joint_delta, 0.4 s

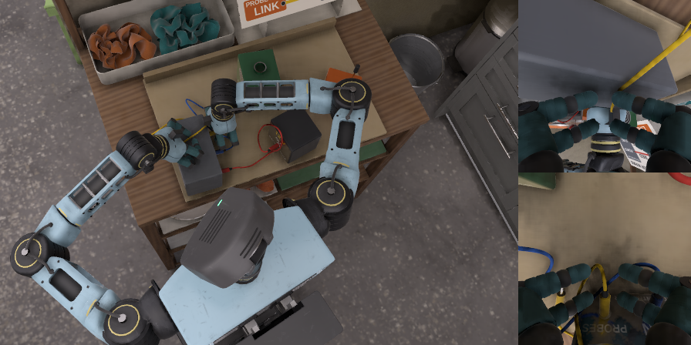R joints 76 53 -89 109 -100 81 68, 446 -195 909, 1 4 -100, -98 21 0, 26, tips 19 -21 109, 19 21 109, -19 21 109, -19 -21 110. L joints 70 27 -75 109 -102 60 85, 426 -92 1012, 9 -64 -77, 99 13 0, 13, tips 18 15 109, 19 -14 109, -19 -14 109, -19 14 109. Torso joints 727. Base. Camera -59 115 2285, 24 -23 -94, -54 -84 7

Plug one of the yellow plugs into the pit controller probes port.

R539522527524543547497501t500500500i500501500m500499500r500499499 L561495532504558543520500t500500501i500500500m500499500r500501500 B500500500
